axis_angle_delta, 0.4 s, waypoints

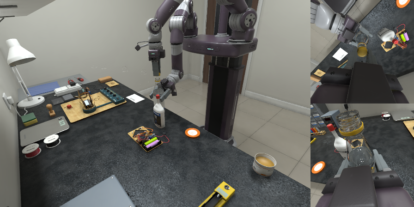R 517 10 866, 92 22 -33, 23 -97 1, 64. L 500 5 1004, 1 1 -100, 79 62 1, 30. Camera 1014 700 1286, -51 -72 -47, -79 60 -7

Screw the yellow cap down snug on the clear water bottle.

right position: 0.0 0.0 0.0; rotation: 0.97 0.21 -0.13 0.2; gripper: 4.6
left position: -0.1 0.0 -0.5; rotation: 0.35 0.56 -0.75 0.3; gripper: 1.4
